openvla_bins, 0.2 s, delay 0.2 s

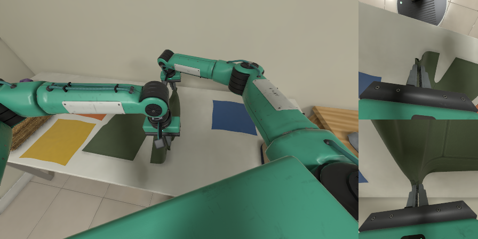R -35 -202 820, 13 43 89, -99 1 14, 4. L -46 84 487, 8 65 76, -99 -1 11, 7. Base. Head -18 50. Camera 628, 0 -64 -77

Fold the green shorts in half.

128 128 128 128 128 128 0 128 128 128 128 128 128 17 132 143 125 128 128
